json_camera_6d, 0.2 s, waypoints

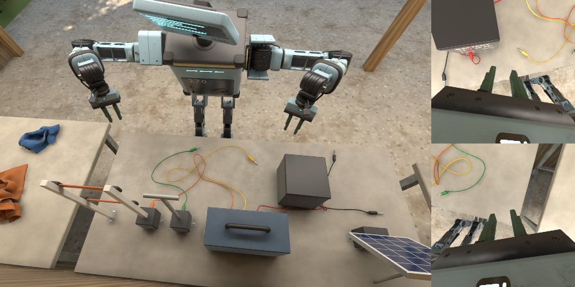R -447 -114 966, 14 75 64, -94 30 -15, 31. L 316 -61 911, -15 74 66, -88 -41 25, 31. Base. Camera 997, -2 -50 -86
{"right": {"position": [-0.447, -0.114, 0.966], "rotation": [0.310, 0.583, -0.751, -0.941, 0.301, -0.155], "gripper": 0.031}, "left": {"position": [0.316, -0.061, 0.911], "rotation": [-0.457, 0.538, -0.708, -0.876, -0.410, 0.253], "gripper": 0.031}, "base": [0.000, 0.000, 0.000]}

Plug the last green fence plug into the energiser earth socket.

{"right": {"position": [-0.447, -0.113, 0.966], "rotation": [0.310, 0.584, -0.750, -0.941, 0.301, -0.155], "gripper": 0.031}, "left": {"position": [0.316, -0.060, 0.911], "rotation": [-0.457, 0.539, -0.708, -0.876, -0.411, 0.253], "gripper": 0.031}, "base": [0.002, 0.034, 0.000]}
